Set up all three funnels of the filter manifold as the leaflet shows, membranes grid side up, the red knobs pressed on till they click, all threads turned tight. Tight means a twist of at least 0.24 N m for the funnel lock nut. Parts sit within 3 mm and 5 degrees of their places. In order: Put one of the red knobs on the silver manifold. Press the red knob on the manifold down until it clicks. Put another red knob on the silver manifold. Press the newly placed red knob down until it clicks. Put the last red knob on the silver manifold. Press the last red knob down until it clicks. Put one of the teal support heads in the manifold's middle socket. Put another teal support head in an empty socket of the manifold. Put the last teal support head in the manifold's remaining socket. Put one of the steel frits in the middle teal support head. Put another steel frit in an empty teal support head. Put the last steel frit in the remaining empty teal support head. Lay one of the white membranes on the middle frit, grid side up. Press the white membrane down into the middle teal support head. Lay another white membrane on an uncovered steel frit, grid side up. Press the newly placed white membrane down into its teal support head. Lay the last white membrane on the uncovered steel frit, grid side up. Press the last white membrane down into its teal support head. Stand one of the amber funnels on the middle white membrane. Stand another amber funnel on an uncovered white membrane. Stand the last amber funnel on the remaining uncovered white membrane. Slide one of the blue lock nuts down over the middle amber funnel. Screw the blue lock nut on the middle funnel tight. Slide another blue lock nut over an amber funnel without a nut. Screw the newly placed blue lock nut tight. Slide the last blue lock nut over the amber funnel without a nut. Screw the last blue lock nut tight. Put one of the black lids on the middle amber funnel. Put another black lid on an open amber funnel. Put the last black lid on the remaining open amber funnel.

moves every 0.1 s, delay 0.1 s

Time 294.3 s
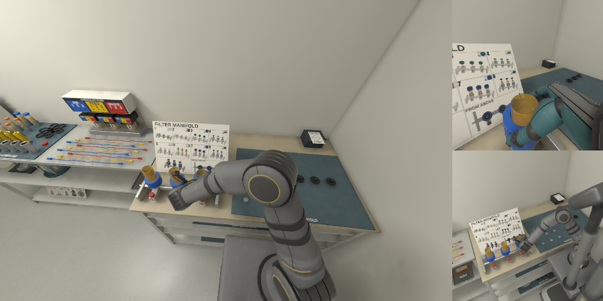C547 R474651346470575559588499547066t513500605i518578605m503579605e522563291

R501523500
R502518500
R501511500
hold
R502502500
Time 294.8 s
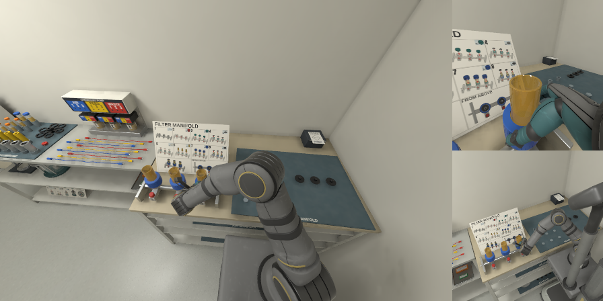C547 R474656346470575559588499547066t514499605i518578605m504579605e520567294

hold
R502502500499500500500
hold
Rt498513500i499493501
R501501501t499506501i499497501m500498500
R501500501t499500500i500499500m500500501
R501499501t500499500i500501500m500501500
Rt500499500i500501500m500502500
R501497500499498502500t500498501i500502500m500502500
R502496498498496504500t500498500i500503500m500503500
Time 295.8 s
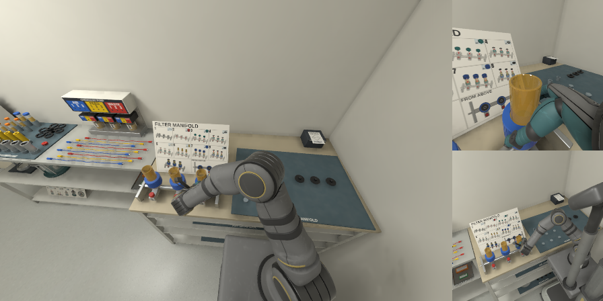C547 R474656346469575558588500548072t514496605i518581606m504581606e520567294

R503495497496493507500t500492498i500509498m500509499
R503494496496492508500t499487495i500513496m500514497
R503493496495490511500t500483492i499517492m500517493
R503492496493488513500t499483489i499517489m499518489
R504491495491486515500t498486489i500516488m499514489
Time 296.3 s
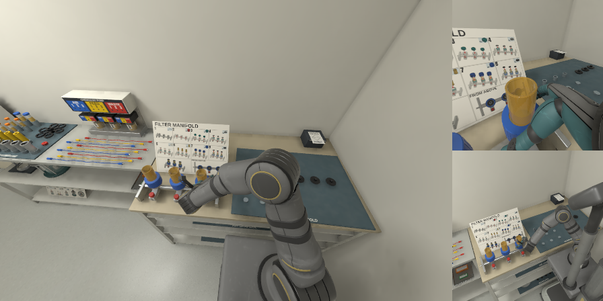C547 R474653344451574547580515558081t513476596i518602596m504603597e527561290

R504491495490485515500t499491493m500510492
R504491495488484514500t500495496
R504491496485485512500t501498497
R504491498483487510500t500499498
R502490500481489508500
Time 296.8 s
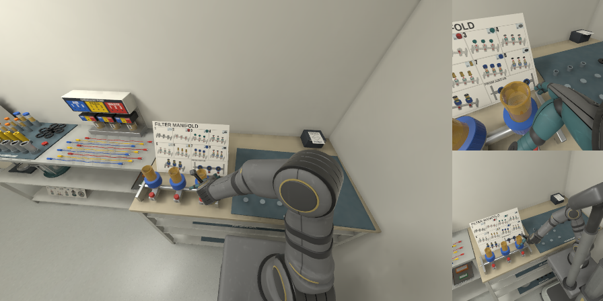C547 R475650341432570521562540567081t513469589i518610590m504610591e537553281

R499490503480491505500
R496490506478492502500
R494491506477494499500
R493493506476496496500
R492494505476497494500
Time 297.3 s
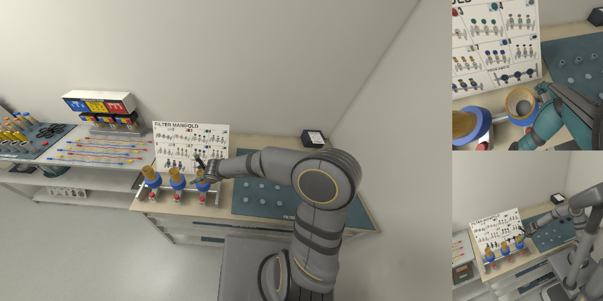C547 R473647342430572497557558558081t513469589i518610590m504610591e546557288

R492496506477498491500
R491497506478499490500
R491498506478500489500
R494499498482500490500
R500501485489500492500
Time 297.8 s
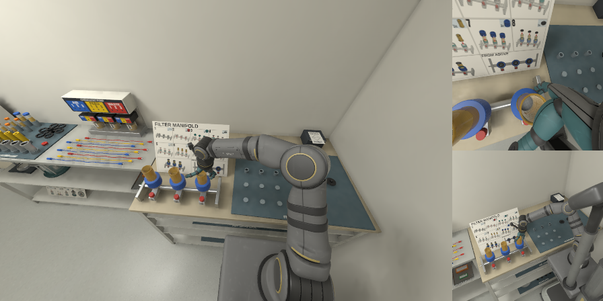C547 R470646343442576471566565538081t513469589i518610589m504610591e544568302

R501502472497500493500
R496503463502500493500i499499501
R485505463505500491500
R473506468506500489500i498496503
R464507479506500489500i499495504
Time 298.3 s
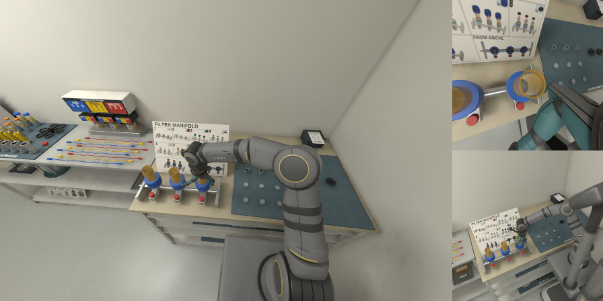C547 R465648330452584474574555539081t513469589i515613587m504611591e538565300

R458506491506499489500i501494504
R459506504506499491500i503495504
R463505516505499493500i504496504
R470503526i505500501
R478500534501499500500i506502499
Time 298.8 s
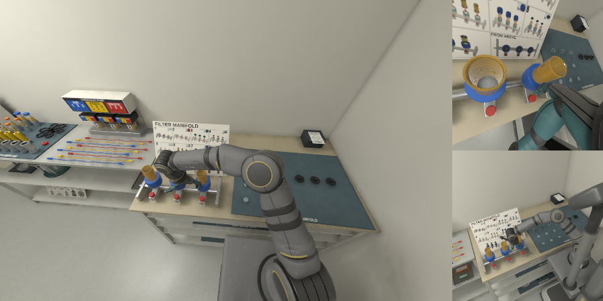C547 R451650333462590478579544542081t513469589i517607592m501608592e521575303

R486499532i503503498m502502499
R494500523i501503498m503504498
R499501512500500502500i499502498m503505497
Ri499501499m502506497
hold
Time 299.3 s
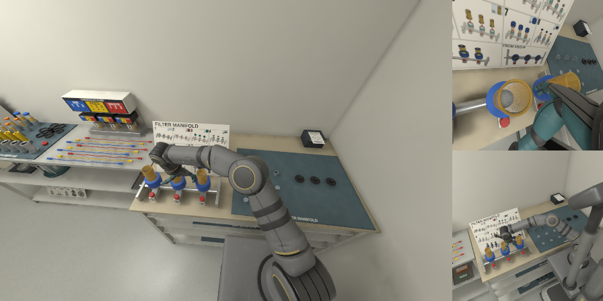C547 R448650339460589478579545542081t513469589i518610590m504608592e517580304

Rm501506497
hold
R503500502m500506497
R508499512499500503500m499506497
R516497524497500507500
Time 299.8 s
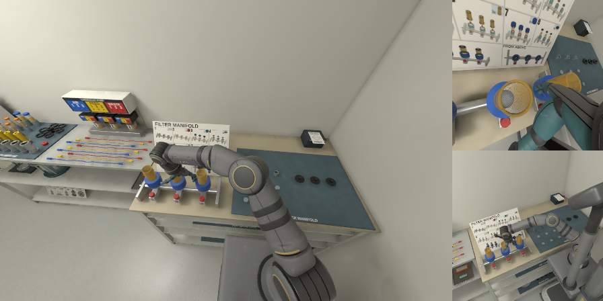C547 R448649341459588477578547542081t513469589i518610590m506609592e518580305

R527495530495500510500m498506497
R538495528494500512500m497507496
R544495516494501512500
R545494504494501511500
R539494491495501509500m495503498
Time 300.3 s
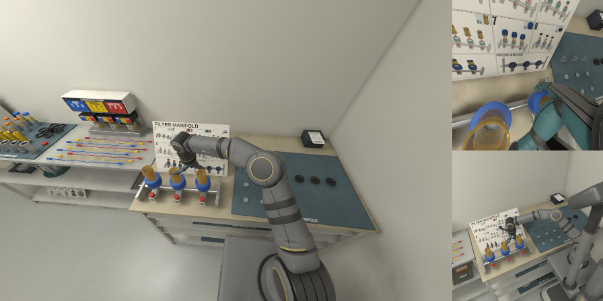C547 R462647348447579471569561538081t513469589i518610590m507616588e532577308

R533495481496501507500m494500500
R525498474498500503500m495498501e526477484
R519500469500500500500m496496502
R508502464501500496500m501496502
R496504461503500493500i497497502m503497502
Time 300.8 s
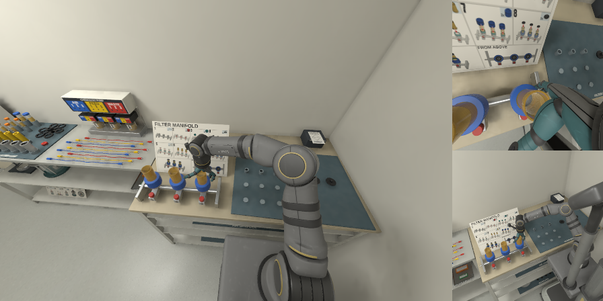C547 R470647337445578470568563538081t512469588i519613587m501612590e543568302

R481505464504500490500i497496503
R469506470506500489500m501499501
R462506483506500488500i500495504
R458506495506500489500i502495504
R460506508505500491500i503495504
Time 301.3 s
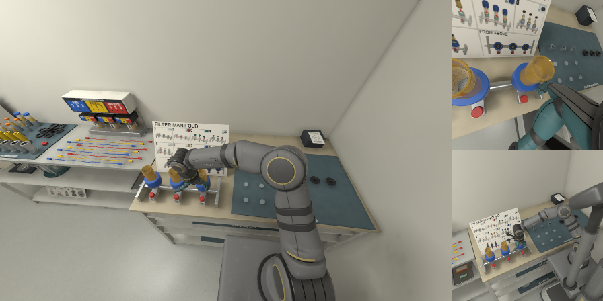C547 R460649328457587476577550541081t512469588i513609590m503611591e530568301

R464505519504499494500
R472502529i505501500
R481500535501499501500i505503499m501500500
R494498540499500505500i502503498
R509497543497500508500m504504498
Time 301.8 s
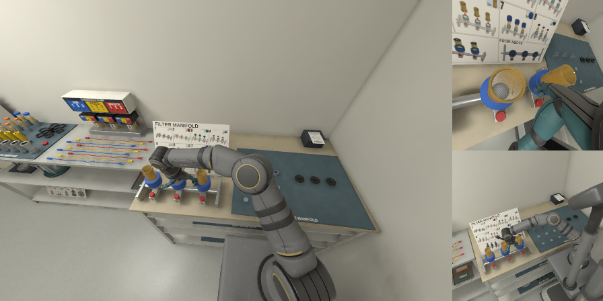C547 R449650338460589478578545542081t513469589i519608591m501606593e518579304

R525496538495500510500i499502498m504506496
R537495530494500512500i499501499m502508495
R543495517494500512500m499510495
R545494504494500512500m498509496
R540495491495500509500m497506497
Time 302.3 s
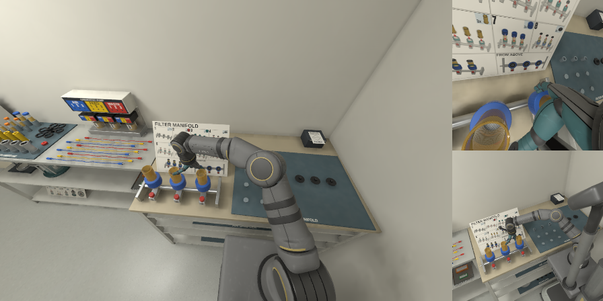C547 R460648348448580471570559539081t513469589i518610590m508613589e532577308

R533496481496501507500m496502499
R524498474498501503500m496500500
R518500469500501500500m495498501e516477482
R508502464501500496500m498496502e502479482
R496503462503500493500i498497502m500496502
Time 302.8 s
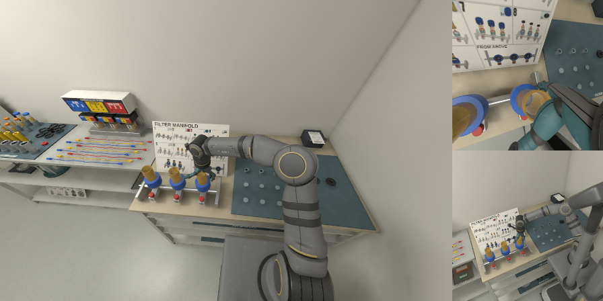C547 R470647339444577470568563537081t512469588i519613587m502614589e543568302

R482505465504500490500i498496503m501497502
R470506470506500489500
R472505480505500491500i500495504
Ri501494504
Ri503495504
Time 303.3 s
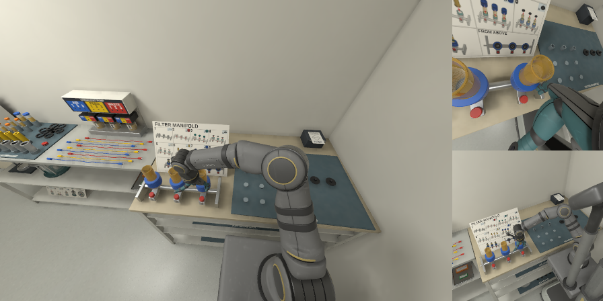C547 R462650328455586476576551541081t513469588i515609590m503611591e533567300

hold
Ri504499501
hold
R495500502501499499500i504501499
R483502504502499496500i504503499
R472504509503499494500
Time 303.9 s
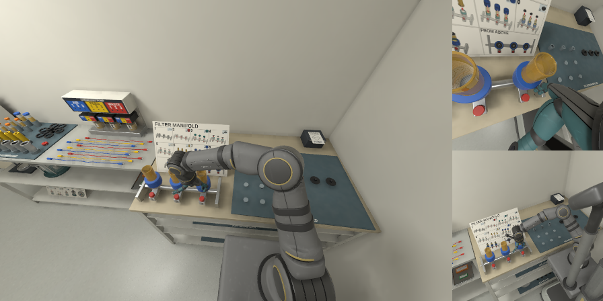C547 R460650328456587476576550541081t513469589i516607592m503611591e531568301

R467504517504499494500i505504498
R470503525503499496500i507504498
R477501533i507505496
R488499538500500502500i505505496
R502497542498500506500i500502498
